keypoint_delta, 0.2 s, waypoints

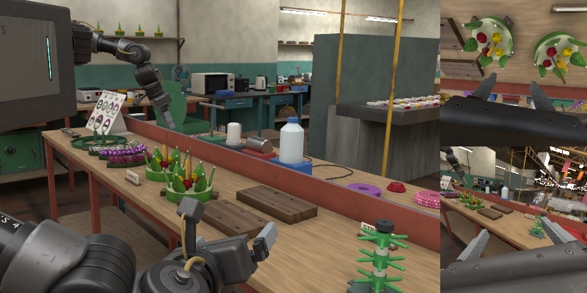R 24 274 564, 37 7 93, 88 -35 -33, 110. L -196 271 1540, 36 92 14, -38 1 92, 70. Camera 1397, 0 23 97, 100 -1 0

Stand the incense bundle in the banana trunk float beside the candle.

done
